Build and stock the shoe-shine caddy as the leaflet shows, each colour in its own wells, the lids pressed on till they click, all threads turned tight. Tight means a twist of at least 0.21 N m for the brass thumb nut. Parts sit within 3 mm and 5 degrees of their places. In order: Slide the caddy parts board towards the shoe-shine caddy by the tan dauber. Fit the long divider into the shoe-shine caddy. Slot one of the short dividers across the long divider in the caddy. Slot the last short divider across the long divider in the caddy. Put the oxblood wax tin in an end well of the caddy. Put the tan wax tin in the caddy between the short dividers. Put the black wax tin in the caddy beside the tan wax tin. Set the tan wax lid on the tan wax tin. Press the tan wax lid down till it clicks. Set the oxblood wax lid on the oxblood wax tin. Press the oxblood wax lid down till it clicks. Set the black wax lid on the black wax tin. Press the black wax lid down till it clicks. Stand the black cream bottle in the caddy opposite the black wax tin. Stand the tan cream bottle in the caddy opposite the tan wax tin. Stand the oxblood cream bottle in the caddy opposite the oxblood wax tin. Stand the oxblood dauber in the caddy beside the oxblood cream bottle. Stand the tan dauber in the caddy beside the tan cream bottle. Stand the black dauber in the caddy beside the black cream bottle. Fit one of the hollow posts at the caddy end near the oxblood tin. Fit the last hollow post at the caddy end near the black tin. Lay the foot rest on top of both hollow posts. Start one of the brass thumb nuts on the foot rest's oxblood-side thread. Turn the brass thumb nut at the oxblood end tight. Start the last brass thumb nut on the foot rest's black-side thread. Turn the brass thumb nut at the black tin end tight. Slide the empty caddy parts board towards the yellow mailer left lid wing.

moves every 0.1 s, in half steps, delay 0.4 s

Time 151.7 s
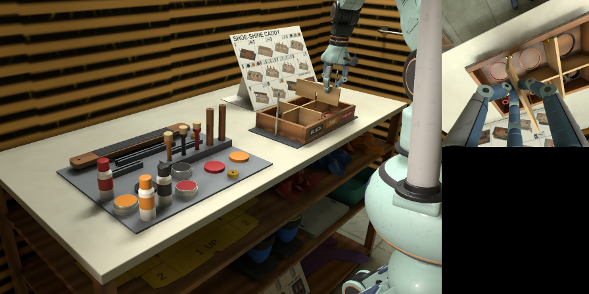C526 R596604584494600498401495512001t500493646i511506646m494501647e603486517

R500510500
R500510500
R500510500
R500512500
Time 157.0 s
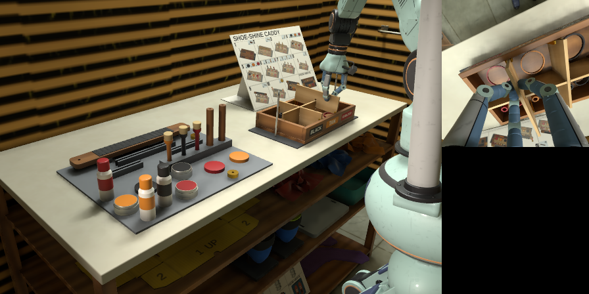C526 R596611583495600498401496511001t500493646i511506646m494501646e602489520

R498500502
hold
hold
hold
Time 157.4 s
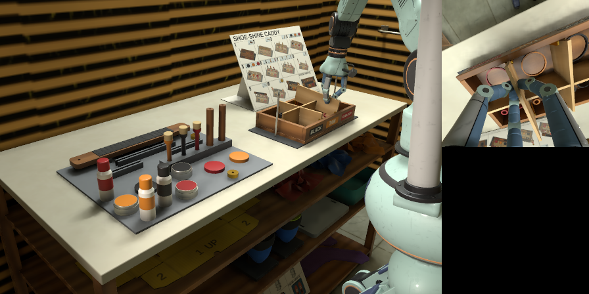C526 R596613583495600498401495511001t500493646i511505646m494501646e602490521

hold
hold
R497484504
R497468504
R497460504
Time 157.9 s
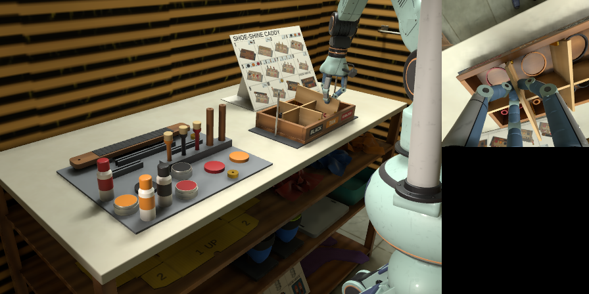C526 R596613583495600498401495511001t500493646i511505646m494501646e602490521

R500460500t500517489i478487485m524489481
R500466500t500514492i483490489m520491486
R500476500
R500488500
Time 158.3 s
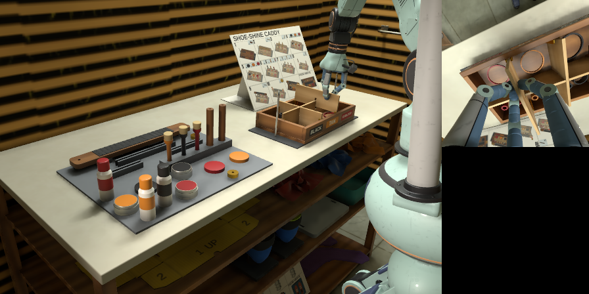C526 R596609583495600498401495511001t500493646i510506646m494501646e602489520

R500496500
hold
hold
hold
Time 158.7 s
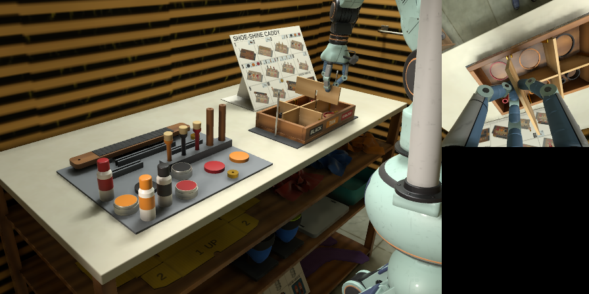C526 R596602583495600498401496511001t500493646i511506646m494501647e603486516

R500506500500500498500
R500514500499500496500
R500518500
R500518500
R500516500
R500514500
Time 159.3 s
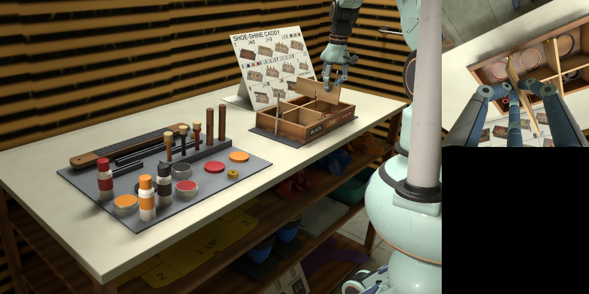C526 R596603583496600498401497511001t500493646i511506646m494501647e603486516

R500508500
hold
hold
hold
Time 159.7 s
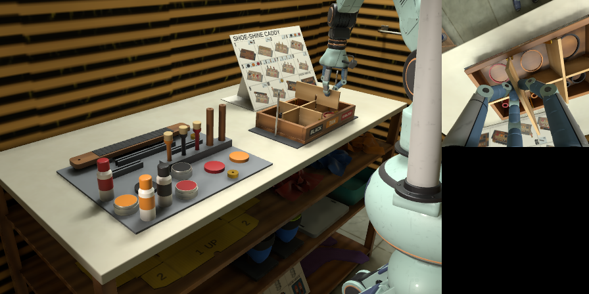C526 R596607583497600497401498511001t500493646i511506646m494501647e602488518

hold
R500502500
hold
R502504500
R502506500
R500506500
R500506500
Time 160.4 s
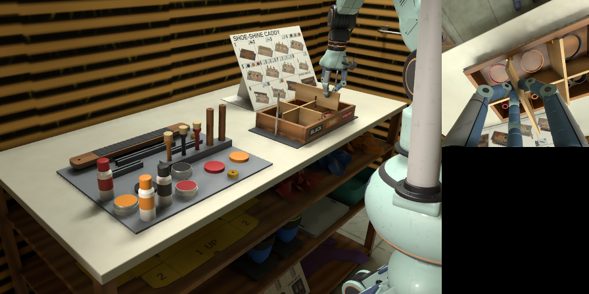C526 R596608583497600497401497511001t500493646i511506646m494501647e602488519

R500506500
R500506500
R500506500
R500506500
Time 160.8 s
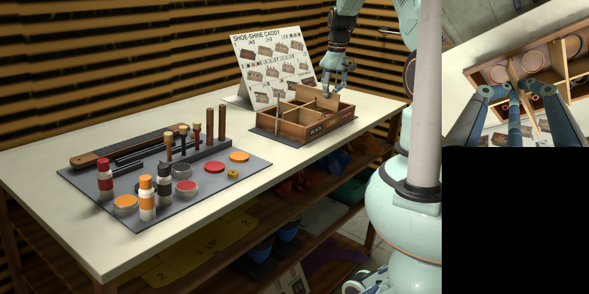C526 R596609583497600497401497511001t500493646i511506646m494501647e602489519

R500504500
R500504500
R500506500
R500506500
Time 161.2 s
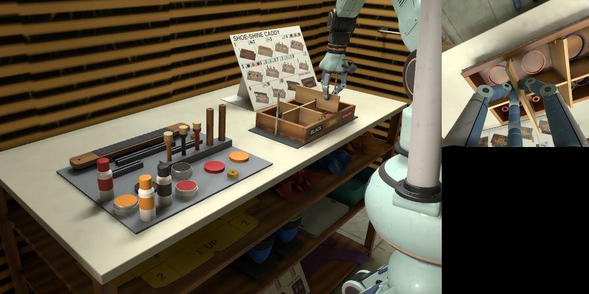C526 R596610583497600497401497511001t500493646i511506646m494501647e602489520

R500504500
R500504500
R500506500
R500506500
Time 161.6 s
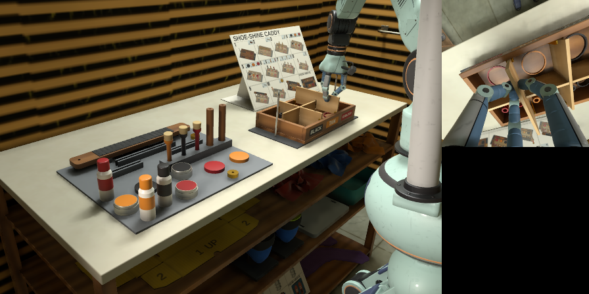C526 R596612583497600497401497511001t500493646i511506646m494501647e602490521

R500506500
R500506500
R500506500
R500508500
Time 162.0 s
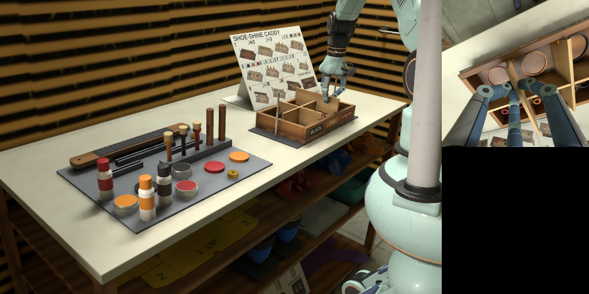C526 R596613583497600497401497511001t500493646i511506646m494501647e602490521

R500510500
R500512500
R500512500
R500512500
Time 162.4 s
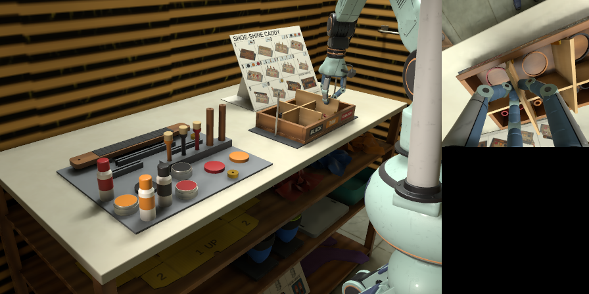C526 R596614583497600497401497511001t500493646i511506646m494501647e602491522

R500510500
R500510500
R500510500
R500508500
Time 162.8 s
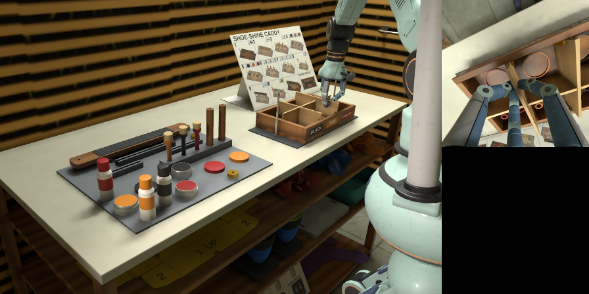C526 R596617583497600497401497511001t500493646i511506646m494501647e602492523

R500506500
hold
hold
Rt500511493i485491491m516492489
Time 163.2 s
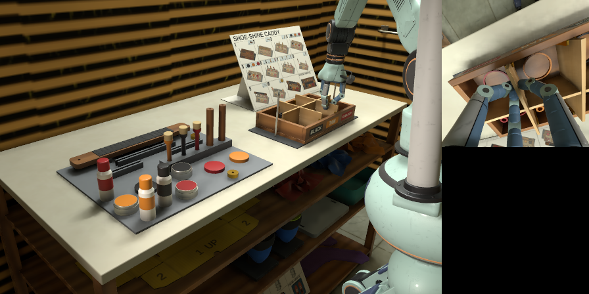C526 R596619583497600497401497511001t500493646i511506646m494501647e601494524

Rt500504498i495497498m506497497
Rt500499500i501500500m499501500
Rt500497500i503502500m497502500
Rt500495500i504502500m496503500
Rt500494500i505503500m494505500
hold
Rt500497500i501500500
R500496500t500498500i497498500m499502499
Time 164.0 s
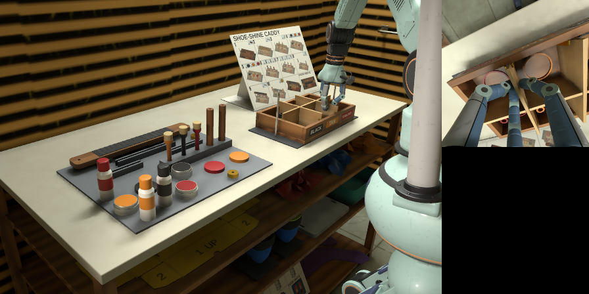C526 R596619583497600497401497511007t500491646i513508646m491502647e601494524

R500482500
R500466500t500493500i503502500m495504499
R498454498t500481500i515509500m484510500
R496448491500502500500t500477500i520511500m480512500
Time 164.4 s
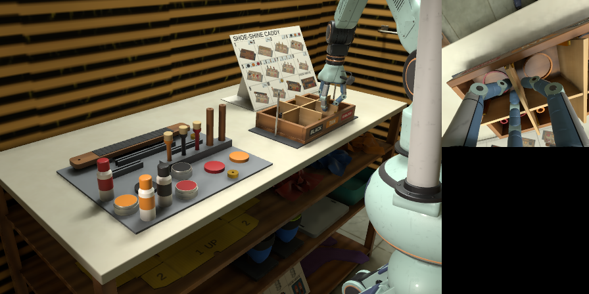C526 R596619583497600497401497511017t500485646i517510646m486507647e601494524

R486456469500506500500i516509500
R474470446498508500500
R463488423498510498500m496502500
R457500410500514498500
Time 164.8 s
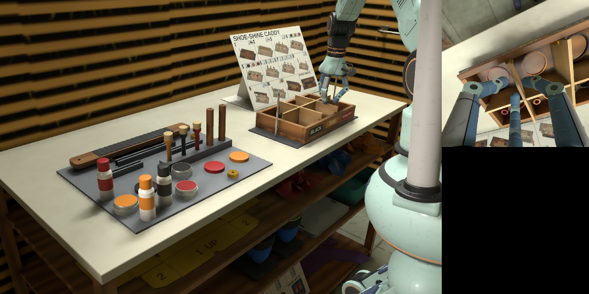C526 R596611583497600498401497511036t500473646i522513646m478512646e602490521

R454506405500514500500
R454508407500514502500
R452508406498514500500
R452508408498514500500
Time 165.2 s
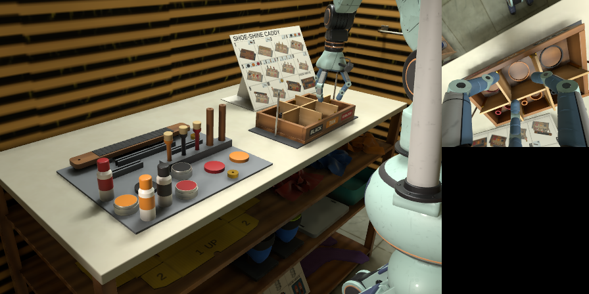C526 R590606569498600498402498518063t500460646i534520646m466519646e600483511

R449508410500514500500
R447508409500514500500
R443508411498514502500
R441508412498516502500
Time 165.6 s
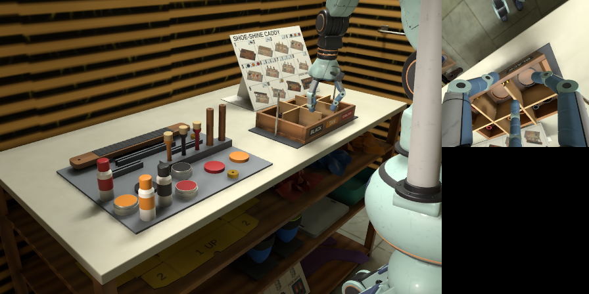C526 R579608549498600498404499529063t500460646i534520646m466520646e596476500

R440508416498514500500
R435508417498514500500
R431508418500514502500
R428508422500514502500
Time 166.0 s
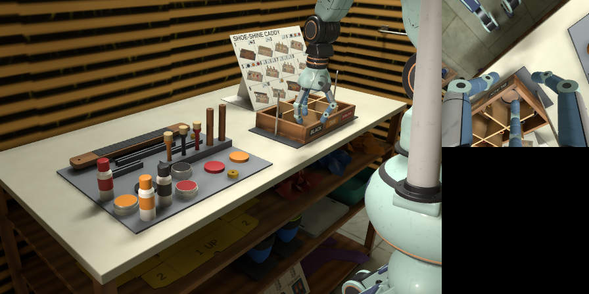C526 R567610529498600499408499539063t500460646i534520646m465520646e592473491

R426508423498514500500
R423508427498514500500
R420508430498514502500
R418508432498514502500
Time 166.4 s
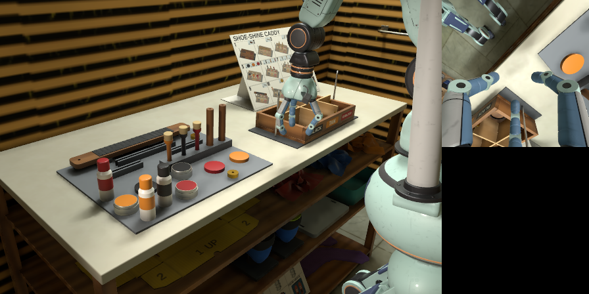C526 R553611511498600500413499549063t500460646i534520646m465520646e587472485

R414508433498516502500
R413508437500516500500
R411508439500514500500
R412508441498514502500
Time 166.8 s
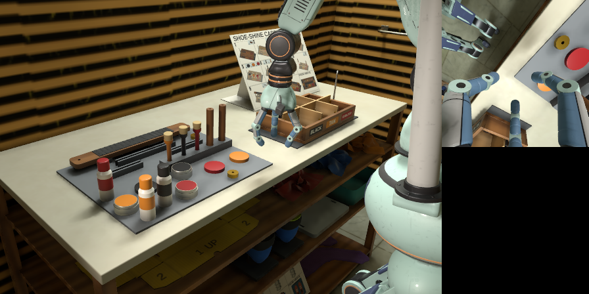C526 R538613497499600500418499557063t500460646i534520646m465520646e578474480

R412508443498514502500
R409508445498514500500
R410508449500514500500
R416508452500514502500
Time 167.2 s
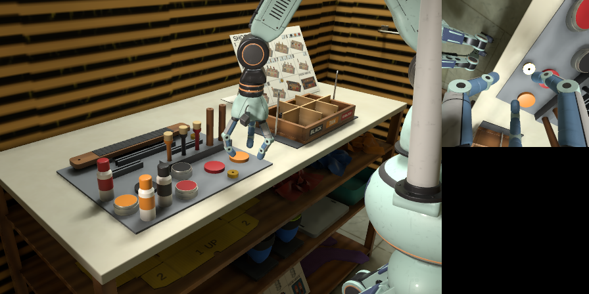C526 R520615483500600500425499566063t500460646i534520646m465520646e567479475

R425508458500512502500
R436508464500510502500
R447512471500506502500
R460516477498504500500
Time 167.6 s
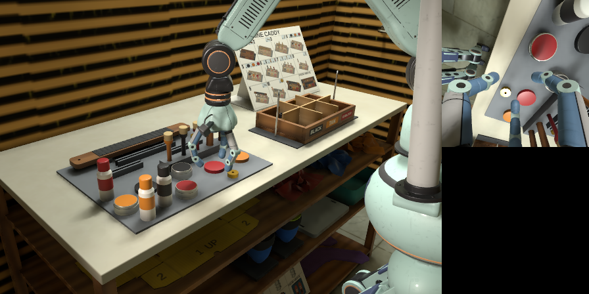C526 R498617469500600500434500575063t500460646i534520646m465520646e556486469

R476516487
R489516494500502502500
R496510497
R500504500
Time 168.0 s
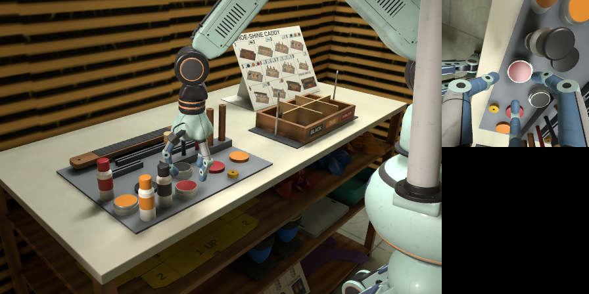C526 R484619462500600500439500579063t500460646i534520646m465520646e547494465

hold
hold
hold
R500512500
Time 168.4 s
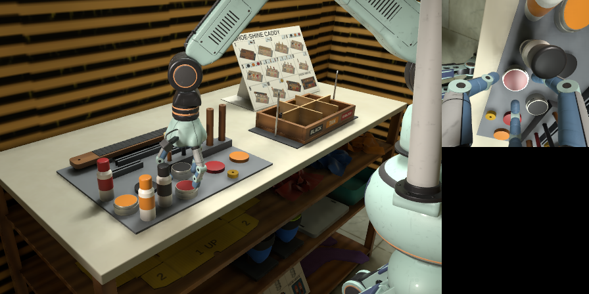C526 R482622460500600500440500580063t500460646i534520646m465520646e544498464

R500526500
R498526500
R500520500
R500512500
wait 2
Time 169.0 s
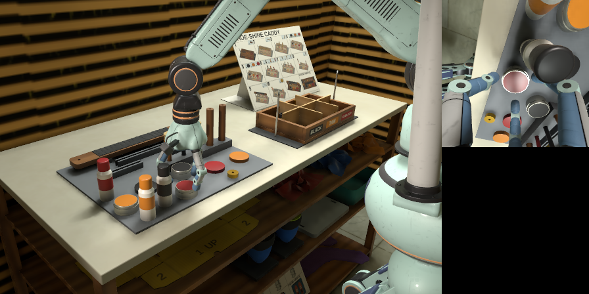C526 R482625460499600500440500580063t500460646i534520646m465520646e543499464

Rt500504500i496498500m504498500
hold
Rt500504500i496498500
Rt500504500i496498500m504498500
Rt500504500i496498500m504498500
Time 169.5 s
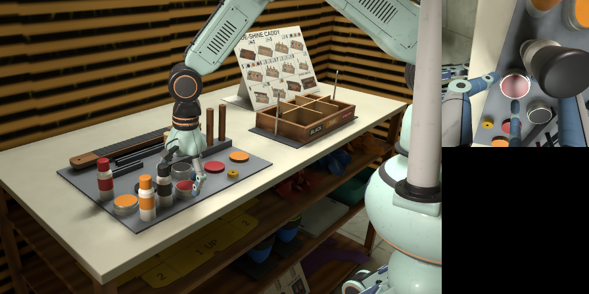C526 R482627460499600500440500580063t500460646i534520646m465519646e542501464

Rt500504500i496498500
Rt500504500i496498500m504498500
Rt500500501i499499500m501500500
Rt500503499i495497498m505497498
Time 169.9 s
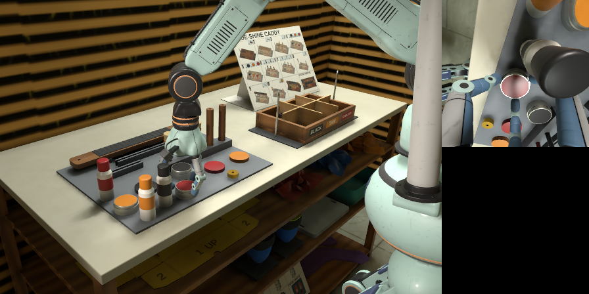C526 R482627460499600500440500580054t500465646i530518646m469517646e542501464

Rt500506498i492495497m508495497
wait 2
R504482503m507496498
R511466506
R529460516
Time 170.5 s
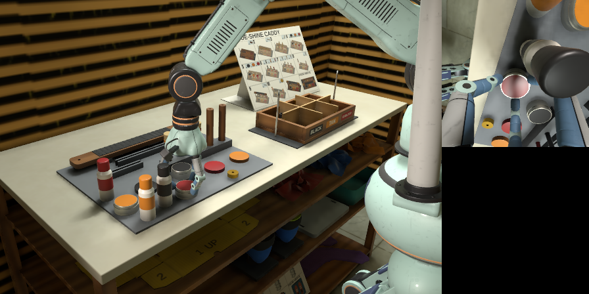C526 R482627460499600500440500580047t500468646i527516646m472516646e542501464

R549464529
R569474541
R586484550
R593488556
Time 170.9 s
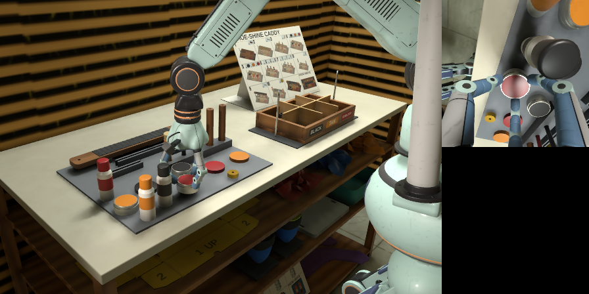C526 R484623461499600500440500580047t500468646i527516646m473516646e544498464

R590488557500502498500
R590488557
R590490559
R589490561
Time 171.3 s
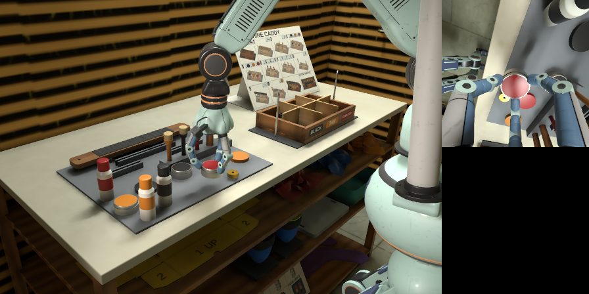C526 R500618471499600499440500580047t500468646i527516646m473516646e554488469

R589490563
R585488564
R584488566502502498500
R584488570
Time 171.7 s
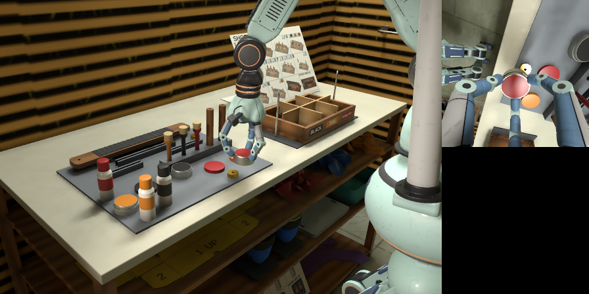C526 R520615484499600499440500580047t500468646i527516646m473516646e566480475

R581490572
R578490575
R578488579
R573488580
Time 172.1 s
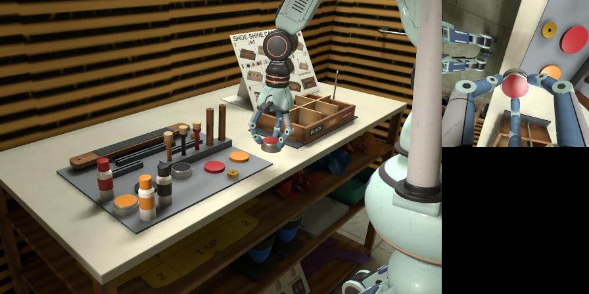C526 R539613498499600500441500581047t500468646i527516646m473516646e577475480

R571488582500502498500
R568488586
R566490587
R565490591
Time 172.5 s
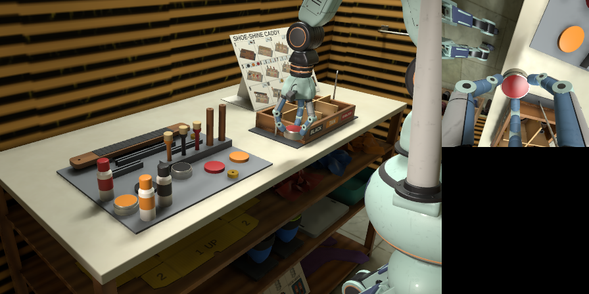C526 R556610514499600499441500581047t500468646i527516646m473516646e587472484

R561488592
R558488596502502498500
R556490595
R554490597
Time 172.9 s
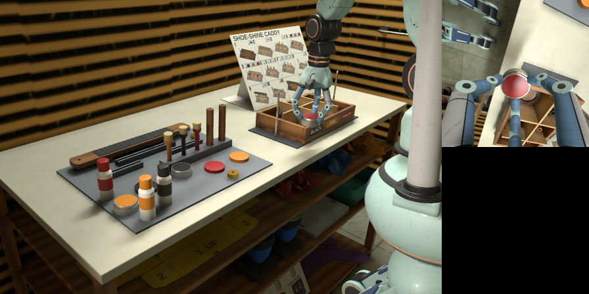C526 R570608530499600499442500581047t500468646i527516646m473516646e593472489

R554488597
R552490596
R550492596
R548498596
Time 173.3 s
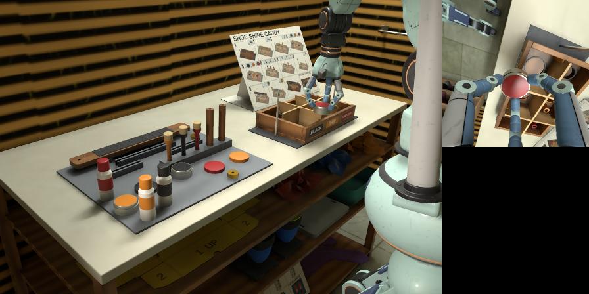C526 R583606550499600499442500582047t500468646i527516646m473516646e597475498

R545508591502502498500
R537524577
R528536561
R518542541
